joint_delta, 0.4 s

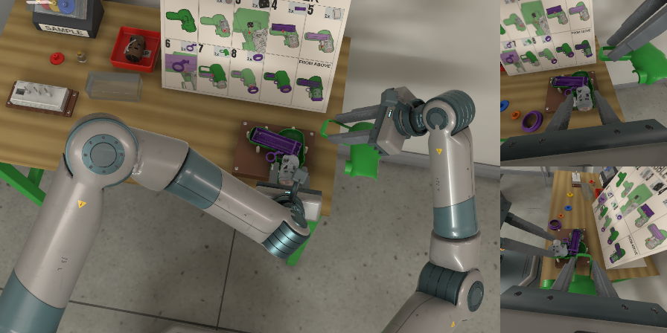R joints 66 37 -31 82 -89 100 -41, 704 -237 154, 12 63 -77, 98 -19 0, 41. L joints 115 -9 -113 105 -114 78 122, 607 -150 100, 71 2 -70, 2 -100 0, 50. Torso joints 565. Base. Camera 210 -124 1150, 35 6 -94, 18 -98 1

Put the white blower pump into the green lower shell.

R488482490519485481520490 L520485522564518538561500 B500500500
